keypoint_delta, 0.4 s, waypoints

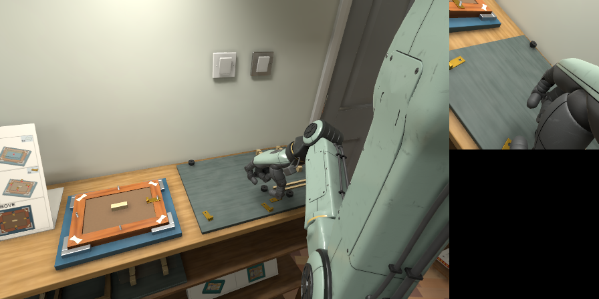R 144 498 587, -1 100 0, -67 -1 74, 29, tips 22 23 129, 22 90 130, 8 52 89, -13 49 80. Base. Camera 588, 3 52 85, 100 -5 0

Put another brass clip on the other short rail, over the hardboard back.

R539538501498500497507500504t500500500i500500500m500500500r500500500 B500500500
